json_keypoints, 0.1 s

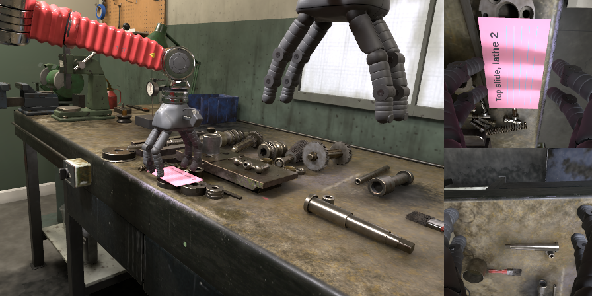R 539 -75 252, 0 0 -100, 0 100 0, 126, tips 18 -74 147, 18 74 147, -18 74 147, -18 -74 147. L 623 356 44, 0 0 -100, -100 0 0, 74, tips 18 45 147, 18 -45 147, -18 -45 147, -18 45 146. Camera 173 -294 287, 66 71 -24, 74 -67 6
{"right": {"points": [539.2, -75.4, 372.0, 538.9, -148.5, 252.0, 539.0, -2.4, 252.0], "thumb": [18.4, -73.8, 146.7], "index": [18.4, 73.6, 146.7], "middle": [-18.4, 73.6, 146.7], "ring": [-18.4, -73.6, 146.7]}, "left": {"points": [623.8, 355.8, 163.8, 576.3, 355.9, 44.0, 670.5, 355.8, 43.7], "thumb": [18.4, 45.0, 146.6], "index": [18.4, -45.3, 146.6], "middle": [-18.4, -45.3, 146.6], "ring": [-18.4, 44.9, 146.5]}}

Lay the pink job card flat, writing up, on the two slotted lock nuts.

{"right": {"points": [538.9, -75.5, 372.1, 538.8, -148.6, 252.1, 538.9, -2.5, 252.1]}, "left": {"points": [619.8, 355.2, 198.2, 572.2, 355.2, 78.3, 666.6, 355.1, 78.1], "thumb": [18.4, 45.2, 146.6], "index": [18.4, -44.8, 146.6], "middle": [-18.4, -44.8, 146.6], "ring": [-18.4, 45.3, 146.5]}}
